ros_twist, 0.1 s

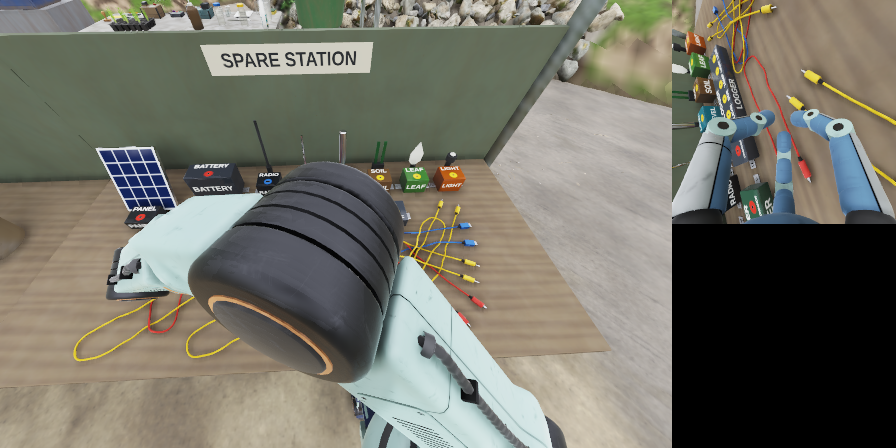R 278 326 85, 27 -67 -69, -26 64 -72, 22, tips 0 -21 146, 15 9 146, -15 9 146. Base. Head -3 54. Camera 57 207 581, 58 -3 -81, -5 -100 0

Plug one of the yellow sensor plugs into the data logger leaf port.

twist: {linear: {x: -0.019, y: 0.001, z: -0.105}, angular: {x: 0.00, y: 0.00, z: 0.00}}
gripper: {position: 0.003}
thumb: {thumb_x: 0.000, thumb_y: -0.069, thumb_z: 0.045}
index: {index_x: 0.135, index_y: 0.081, index_z: 0.085}
middle: {middle_x: -0.145, middle_y: 0.081, middle_z: 0.085}
cmd_vel: {linear: {x: 0.000, y: 0.000}, angular: {z: 0.00}}
head: {pan: 0.00, tilt: 0.00}
